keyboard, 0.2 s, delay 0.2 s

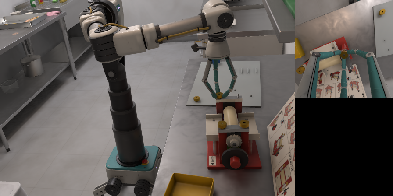R 184 554 1030, 0 100 0, 87 0 50, 22, tips 0 -17 199, 15 9 199, -15 8 200. Base. Camera 727, -6 46 89, 99 13 0

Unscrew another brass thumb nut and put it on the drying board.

> q24 x15 middle 1 1 0
